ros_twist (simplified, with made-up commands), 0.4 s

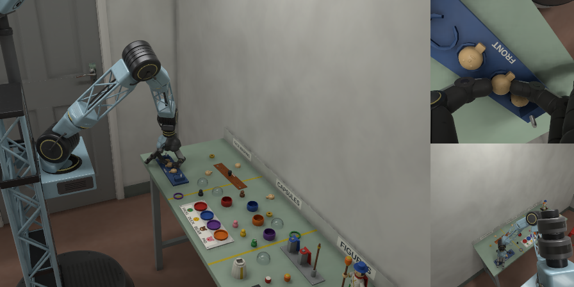R 563 109 19, 1 5 -100, -68 73 3, 22, tips 0 -26 158, 30 115 165, 0 20 160, -30 108 169. Base. Camera 14 -1658 1138, 36 80 -47, 92 -40 2

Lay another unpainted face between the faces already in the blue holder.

twist: {linear: {x: 0.000, y: 0.000, z: 0.000}, angular: {x: 0.00, y: 0.00, z: 0.00}}
gripper: {position: 0.024}
thumb: {thumb_x: 0.000, thumb_y: -0.008, thumb_z: 0.001}
index: {index_x: 0.000, index_y: 0.000, index_z: 0.000}
middle: {middle_x: 0.000, middle_y: 0.012, middle_z: 0.003}
ring: {ring_x: 0.000, ring_y: 0.000, ring_z: 0.000}
cmd_vel: {linear: {x: 0.000, y: 0.000}, angular: {z: 0.000}}
